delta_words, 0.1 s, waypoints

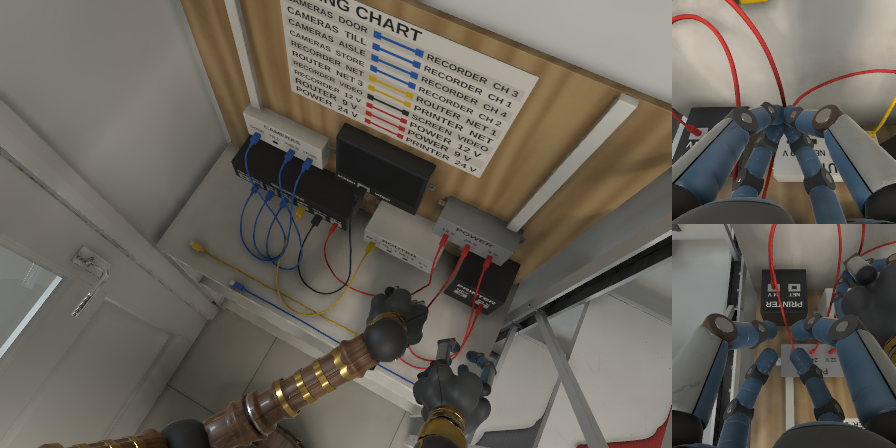R 245 1005 113, 33 72 61, -37 -49 79, 28, tips 0 -24 179, 25 0 179, 0 24 179, -24 0 179. L 165 1171 255, 25 88 40, -93 34 -16, 0, tips 0 9 179, 9 0 180, 0 -9 179, -9 0 180. Base. Camera 1264, 0 93 37, 100 0 0

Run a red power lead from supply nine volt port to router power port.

R right 0 tipaway 0t500500500i500500500m500500500r500500500 L left 25 up 5 away 15 tipaway 0t500469476i456500460m500544461r545500460 B500500500
